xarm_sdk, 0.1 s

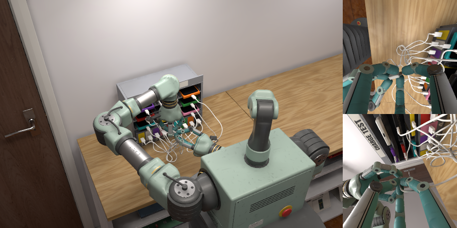R 457 42 183, 85 53 5, -36 64 -68, 1, tips 0 -7 146, 7 5 146, -8 5 146. L 487 61 177, -1 0 -100, 82 57 0, 10, tips 0 13 131, 11 -4 132, -12 -6 132. Base. Camera -544 495 1253, 69 -30 -66, -42 -91 -3
right.set_servo_cartesian([456.9, 41.8, 183.0, -85.7, 47.1, -54.7])
right.set_gripper_position(3)
right.move_thumb(0.0, -7.2, 145.9)
right.move_index(6.7, 4.6, 146.0)
right.move_middle(-8.0, 5.0, 146.2)
left.set_servo_cartesian([487.1, 61.2, 177.4, -179.7, -0.3, 125.0])
left.set_gripper_position(58)
left.move_thumb(0.0, 13.2, 131.5)
left.move_index(11.3, -4.4, 131.6)
left.move_middle(-11.7, -6.2, 131.6)
base.move(0.0, 0.0, 0.0)

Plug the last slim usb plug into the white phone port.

right.set_servo_cartesian([457.0, 42.3, 183.7, -85.5, 47.0, -54.6])
right.set_gripper_position(43)
right.move_thumb(0.0, 7.8, 136.9)
right.move_index(-11.7, -6.4, 132.5)
right.move_middle(11.5, -7.0, 132.2)
left.set_servo_cartesian([487.2, 61.0, 177.1, -179.7, -0.3, 125.0])
left.set_gripper_position(122)
left.move_thumb(0.0, 21.8, 132.0)
left.move_index(18.8, -10.5, 132.1)
left.move_middle(-18.7, -10.7, 132.2)
base.move(0.1, 0.0, 0.0)
